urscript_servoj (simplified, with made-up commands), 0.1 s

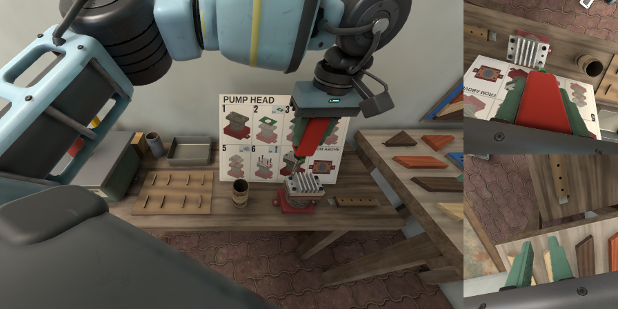R joints 120 50 -78 84 -90 104 -79, 565 -347 1008, 0 1 -100, 92 39 1, 22. L joints 139 8 -96 79 -69 90 -86, 511 -10 1052, 1 -1 -100, -42 91 -1, 42. Torso joints 394. Base. Head 24 47. Camera 190 32 1297, 62 28 -73, 41 -91 0
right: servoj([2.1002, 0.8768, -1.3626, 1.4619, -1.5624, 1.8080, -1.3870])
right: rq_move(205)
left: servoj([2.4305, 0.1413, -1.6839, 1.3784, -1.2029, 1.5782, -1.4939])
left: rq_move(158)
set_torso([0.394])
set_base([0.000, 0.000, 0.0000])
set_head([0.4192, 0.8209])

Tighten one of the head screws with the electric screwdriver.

right: servoj([2.1016, 0.8772, -1.3621, 1.4637, -1.5620, 1.8091, -1.3854])
left: servoj([2.4397, 0.1381, -1.6808, 1.3702, -1.1958, 1.5938, -1.4819])
left: rq_move(181)
